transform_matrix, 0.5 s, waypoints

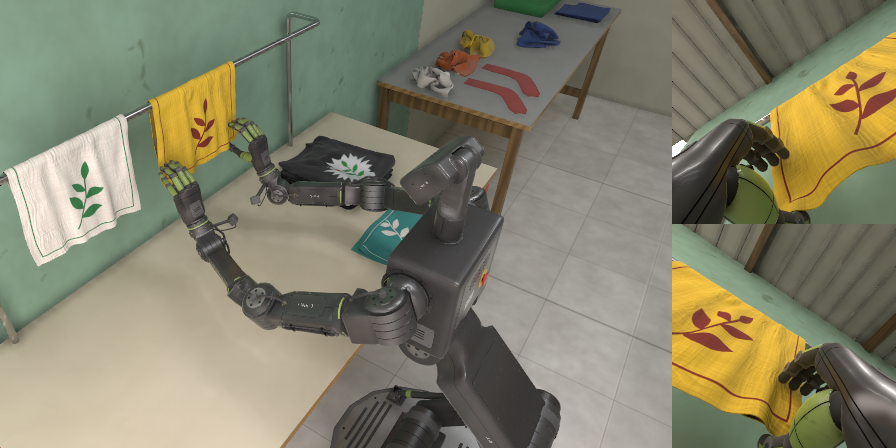R 751 -118 1124, 94 9 34, -33 -3 94, 58, tips 15 10 124, 21 83 126, 4 83 125, -13 84 122, -28 85 109. L 754 123 1117, 93 -10 34, 34 -4 -94, 58, tips 15 -10 125, 21 -83 125, 4 -83 125, -13 -84 122, -26 -83 111. Base. Camera -250 946 1968, 40 -67 -63, -85 -53 3
right matrix: -0.092 -0.334 0.938 0.751 0.996 -0.032 0.086 -0.118 0.001 0.942 0.335 1.124; gripper: 0.058; thumb: 0.015 0.010 0.124; index: 0.021 0.083 0.126; middle: 0.004 0.083 0.125; ring: -0.013 0.084 0.122; little: -0.028 0.085 0.109
left matrix: -0.113 0.341 0.933 0.754 -0.994 -0.041 -0.105 0.123 0.002 -0.939 0.344 1.117; gripper: 0.058; thumb: 0.015 -0.010 0.125; index: 0.021 -0.083 0.125; middle: 0.004 -0.083 0.125; ring: -0.013 -0.084 0.122; little: -0.026 -0.083 0.111
base: 0.000 0.000 0.000

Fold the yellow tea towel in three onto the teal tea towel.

right matrix: -0.092 -0.334 0.938 0.750 0.996 -0.032 0.087 -0.118 0.001 0.942 0.335 1.121; gripper: 0.042; thumb: 0.015 0.017 0.124; index: 0.021 0.073 0.126; middle: 0.004 0.073 0.125; ring: -0.013 0.074 0.122; little: -0.028 0.077 0.109
left matrix: -0.113 0.341 0.933 0.753 -0.994 -0.041 -0.105 0.122 0.002 -0.939 0.344 1.113; gripper: 0.043; thumb: 0.015 -0.017 0.125; index: 0.021 -0.073 0.125; middle: 0.004 -0.074 0.125; ring: -0.013 -0.074 0.122; little: -0.028 -0.090 0.109
